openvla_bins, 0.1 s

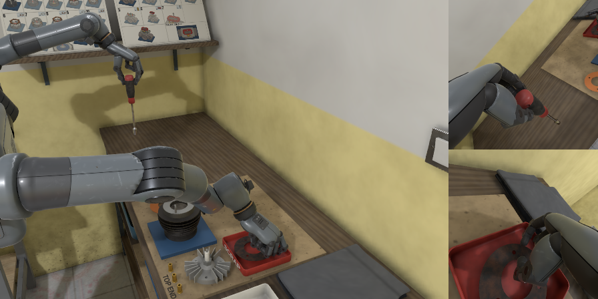R 121 290 1042, 4 86 51, 83 26 -50, 10, tips 17 27 108, 25 63 109, 6 44 65, -13 42 58. L -337 -245 1316, 1 90 43, -99 6 -10, 20, tips 16 -28 124, 25 -67 125, 6 -60 123, -14 -43 57. Base. Camera 738, -2 -90 -43

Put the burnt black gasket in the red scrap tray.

128 131 129 128 128 128 29 128 126 128 128 130 128 128 128 128 128 128 128 128 128 128 128 128 128 13 128 128 128 128 128 128 128 128 128 128 128 128 128 128 128
